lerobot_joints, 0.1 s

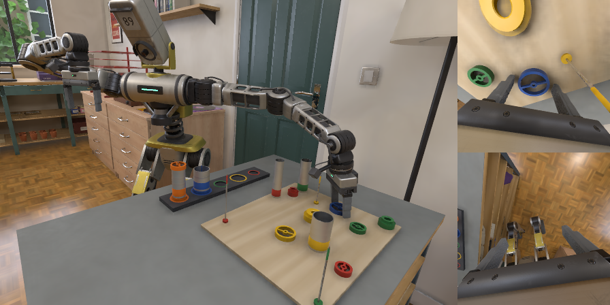R joints 118 45 -86 123 -61 98 -99, 312 -139 264, 0 0 -100, 0 -100 0, 110. L joints 85 86 -108 46 -84 69 -112, 267 755 24, -5 17 -98, -95 -30 0, 76. Torso joints 312. Base. Camera 1043 619 427, -91 -27 -32, -30 95 4
{"right_j1.pos": 117.5, "right_j2.pos": 44.5, "right_j3.pos": -86.2, "right_j4.pos": 122.7, "right_j5.pos": -60.8, "right_j6.pos": 98.1, "right_j7.pos": -98.9, "right_grip.pos": 100, "left_j1.pos": 85.1, "left_j2.pos": 86.3, "left_j3.pos": -108.1, "left_j4.pos": 45.9, "left_j5.pos": -83.6, "left_j6.pos": 69.5, "left_j7.pos": -112.1, "left_grip.pos": 69, "t1.pos": 311.9, "forward.pos": 0.0, "left.pos": 0.0, "turn_left.pos": 0.0}

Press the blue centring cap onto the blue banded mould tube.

{"right_j1.pos": 117.5, "right_j2.pos": 44.5, "right_j3.pos": -86.2, "right_j4.pos": 122.7, "right_j5.pos": -60.7, "right_j6.pos": 98.1, "right_j7.pos": -98.9, "right_grip.pos": 100, "left_j1.pos": 84.9, "left_j2.pos": 86.2, "left_j3.pos": -108.2, "left_j4.pos": 45.8, "left_j5.pos": -83.4, "left_j6.pos": 69.3, "left_j7.pos": -112.2, "left_grip.pos": 69, "t1.pos": 311.9, "forward.pos": 0.0, "left.pos": 0.0, "turn_left.pos": 0.0}
